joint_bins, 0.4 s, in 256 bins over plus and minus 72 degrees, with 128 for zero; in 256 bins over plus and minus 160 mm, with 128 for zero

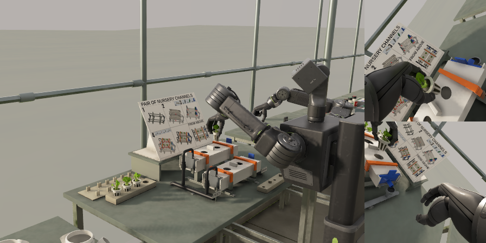R joints 117 82 -105 104 95 -56 2, 523 -378 1055, 13 5 -99, 93 34 14, 27, tips 12 19 104, 20 59 106, 6 60 106, -8 34 56, -18 33 50. L joints 121 5 -116 86 81 -53 69, 576 -84 1038, 11 4 -99, -94 33 -9, 30, tips 13 -19 105, 18 -61 106, 3 -61 105, -10 -56 102, -23 -58 92. Torso joints 673. Base. Camera -517 1382 1545, 65 -72 -24, -74 -67 2

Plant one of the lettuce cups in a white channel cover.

128 128 128 128 128 128 128 87 128 128 128 128 128 128 128 128 128 128 128 128 128 128 128 126 127 127 129 125 128 131 88 128 129 128 128 126 129 128 128 128 128 128 128 128 128 128 128 128 128 128
